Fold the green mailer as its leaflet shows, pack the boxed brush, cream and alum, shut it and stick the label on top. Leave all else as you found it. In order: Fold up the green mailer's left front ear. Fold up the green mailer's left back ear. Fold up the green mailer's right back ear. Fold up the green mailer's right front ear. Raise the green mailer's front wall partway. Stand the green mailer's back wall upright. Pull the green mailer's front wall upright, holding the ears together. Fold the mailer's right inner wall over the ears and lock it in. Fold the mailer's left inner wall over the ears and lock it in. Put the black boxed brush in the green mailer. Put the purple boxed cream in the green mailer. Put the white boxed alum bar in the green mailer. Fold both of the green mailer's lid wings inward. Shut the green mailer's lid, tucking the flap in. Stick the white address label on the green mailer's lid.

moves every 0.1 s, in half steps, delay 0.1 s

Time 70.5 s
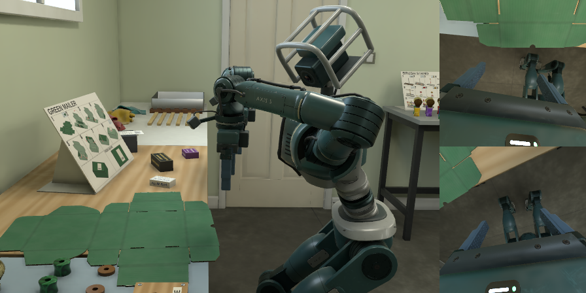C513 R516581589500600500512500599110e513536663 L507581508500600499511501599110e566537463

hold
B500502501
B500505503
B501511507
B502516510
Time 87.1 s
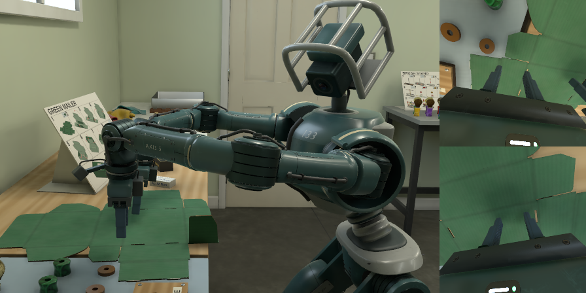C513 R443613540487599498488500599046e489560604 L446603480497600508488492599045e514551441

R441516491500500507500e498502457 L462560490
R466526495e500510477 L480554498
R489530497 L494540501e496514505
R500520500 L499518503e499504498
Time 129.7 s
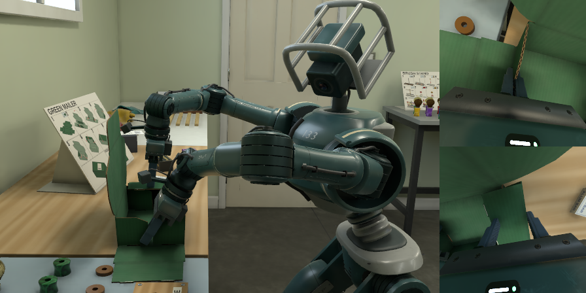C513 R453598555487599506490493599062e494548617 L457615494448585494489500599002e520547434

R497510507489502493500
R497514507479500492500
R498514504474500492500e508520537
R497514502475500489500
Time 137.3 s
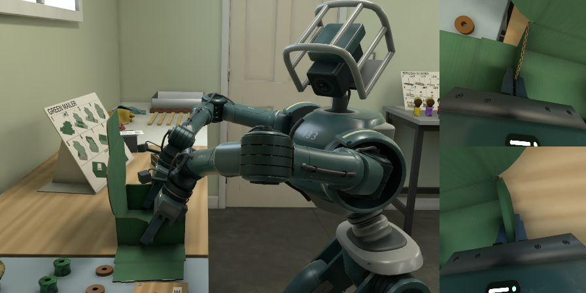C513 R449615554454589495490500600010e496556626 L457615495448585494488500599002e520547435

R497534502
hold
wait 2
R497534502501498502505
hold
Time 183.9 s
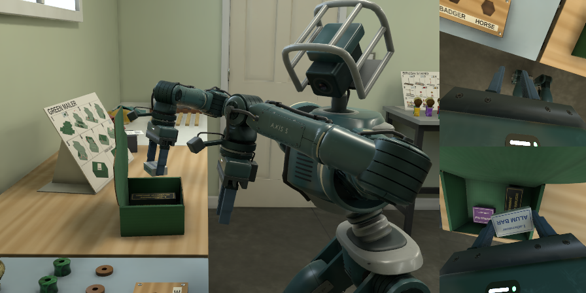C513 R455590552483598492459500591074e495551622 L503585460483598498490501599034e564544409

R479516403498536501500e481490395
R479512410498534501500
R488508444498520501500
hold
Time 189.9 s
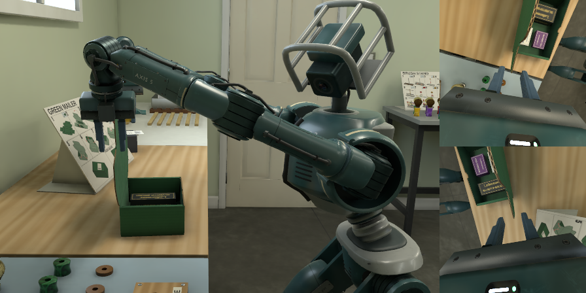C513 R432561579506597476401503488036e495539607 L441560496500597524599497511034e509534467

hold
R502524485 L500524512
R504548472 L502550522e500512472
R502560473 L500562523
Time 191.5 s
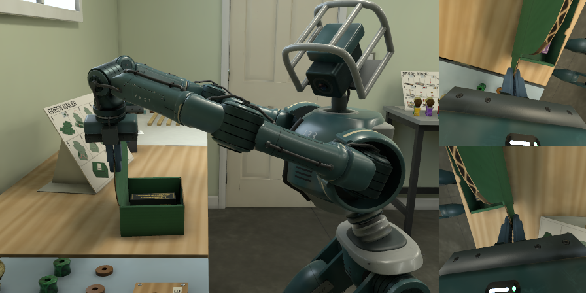C513 R433574573506597476401503488003e494546614 L441573501500597525599497512002e509539461

hold
R500500500501502502500 L500500500500498500500
R505500501499514503500 L505500501499484503500
R513500502500528504500 L512500504499470505500
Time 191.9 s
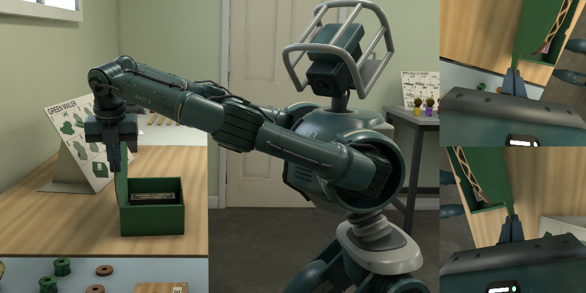C513 R433574573505597476400503491002e494546615 L442573501499597524599497514002e509539460

R516500500499534505500 L516500504499466505500
R516500500499536505500 L515500505500466504500e523482468
R515500498499536505500 L515502505500464504500
R515502498498536504500 L516502507500464504500
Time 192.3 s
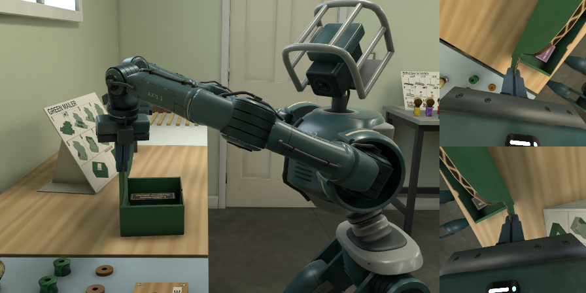C513 R437574573493597476402497520002e497548626 L445573502487597522591502542002e514535451

R514502496498536504500e515494528 L514502508500464504500
R514502496498536504500 L514502508500464504500
R516502495498536504500 L512502509502464503500
R515502493498536504500 L512502509502466503500
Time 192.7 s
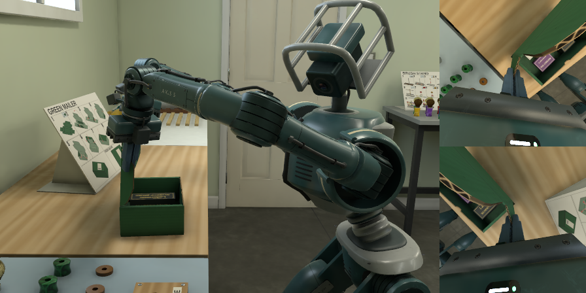C513 R440574573484596477410495543002e500547631 L448574503479596518578505563002e517533447

R515502493496534505500 L511502510503466505500e514480496
R514502492496534505500 L511502510503464505500
R514502492496536505500 L511502510503464505500
R511502491496536505500 L509504511503464505500
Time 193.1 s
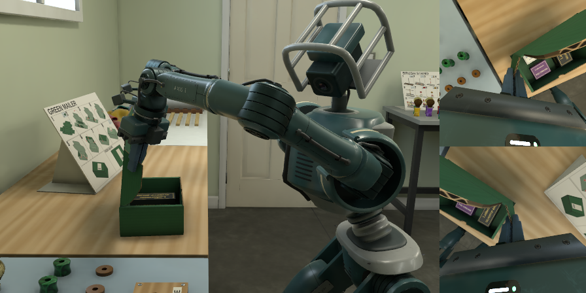C513 R443575571474595481425493566002e502547635 L451574505470595513557507582002e520529446

R511502491495534503500 L509504511503464505500
R511504491495534503500 L509504511503466505500
R510504489495534503500 L507504512503466505500e507480515
R510504489493534504500e503488498 L507504512505466504500e507478519
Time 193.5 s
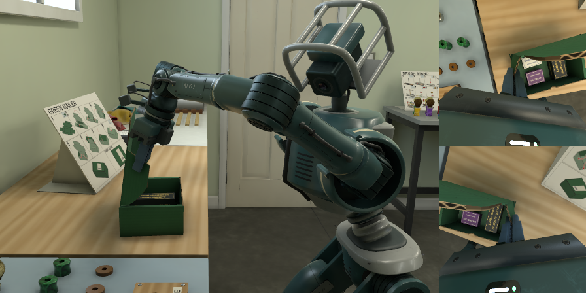C513 R445575570466593485446494584002e504546637 L453575507463593507533506594002e522526447

R509504488493534504500 L505504513505466504500
R509504488493534504500 L505504513505464504500
R509504488493534504500 L505504513506464506500
R508504486493534504500 L504504511506466506500
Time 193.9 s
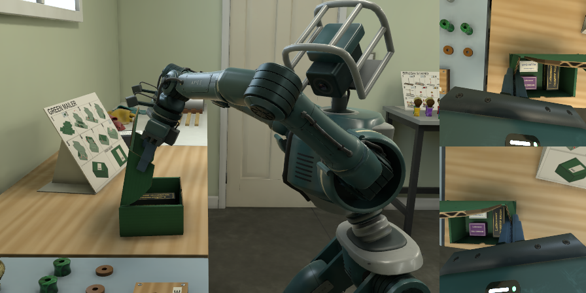C513 R447576568459591491471497596002e504544636 L454575510458591499506503600002e524521451

R506504487493534504500 L503504512508466505500
R507506489491532505500 L504506514507468508500
R514512492493522516500 L512512512503478517500e512478516
R521518497495510526500 L520518507498490527500
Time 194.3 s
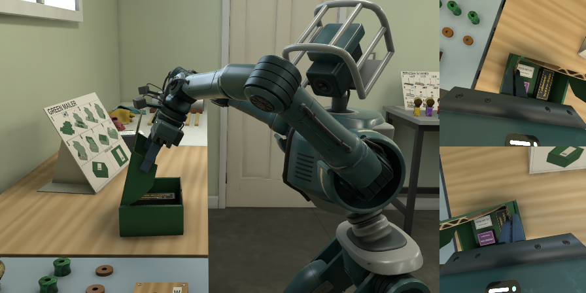C513 R449577566452588497496502600002e503543634 L456576512453588492481498598002e524518455

R524522502495500531500 L524522504495500531500
R523526503498494532500 L525524503493506532500
R521528504499492533500e516516527 L524526502492506530500
R519528505499494533500 L523528503492506530500
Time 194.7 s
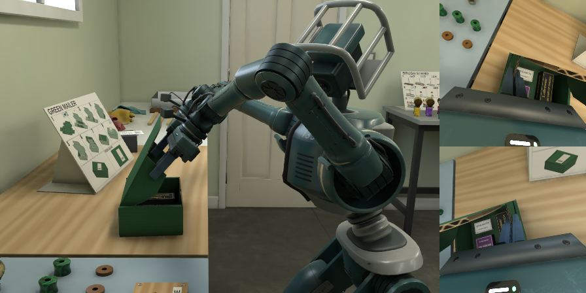C513 R454581566431572494495503600002e507547641 L461581513431572490481496598002e529513456

R519530505498496532500 L520530502492504530500
R517530501497498530500 L518528503494502529500e487498536
R510520501499500517500 L511518503497500518500
hold
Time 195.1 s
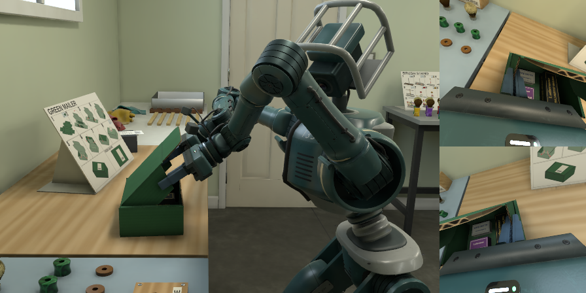C513 R458587567415552491492504600002e509552645 L465587513416553488484497599002e528511461

hold
L499500503501500497520
hold
L498500501
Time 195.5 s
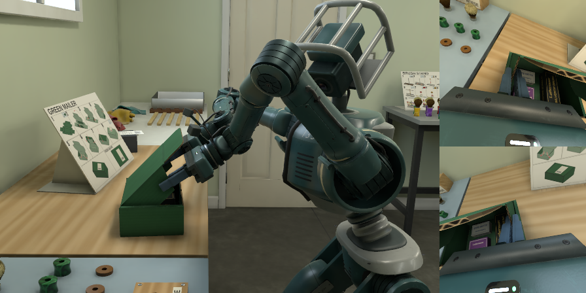C513 R458587567415552492492504600002e509553646 L465587513416553488484496599013e527512463

hold
L502498499
L514486501499502491500
L530474503501502483500
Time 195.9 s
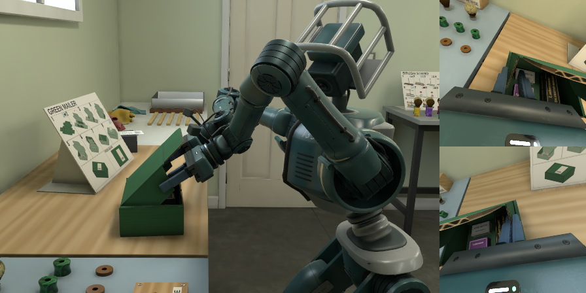C513 R458587567415552492492504600002e509553646 L466586514417554489484497599022e527512463

L535468504503500477500
L533470504503500477500
L520482502502502487500
hold
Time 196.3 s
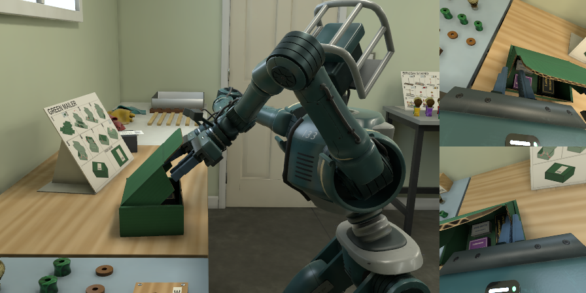C513 R459587567415552492492503600002e509553645 L473580514426566490485497599022e534508458

hold
hold
hold
L506500471501500486478e517504466
L511498440502502468500e531514430
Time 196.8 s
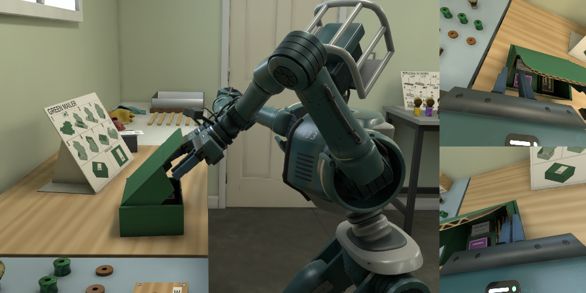C513 R459587567415552491492503600002e509553645 L474580514427568491486498599022e535508457

L507498430505500466500
L499500436508494467500
L477504446511486472500
L458506457514478480500
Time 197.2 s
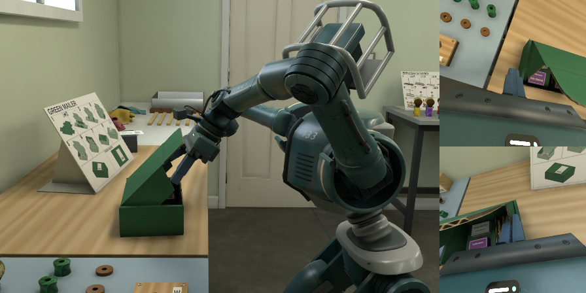C513 R459587567415552492492503600002e509553645 L474580499447584493482497598000e540513442

L449506465514472485500
L445504470515472486500e475514505
L444504473516472488500
L444504477514470489500
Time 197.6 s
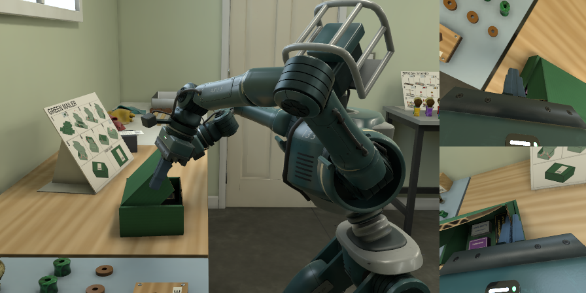C513 R459587567415552492492503600002e508553645 L462581491460591494462489592000e535518440

L445508486514470489500
L446508495514470489500
L447510509516470488500
L450512521517472490500
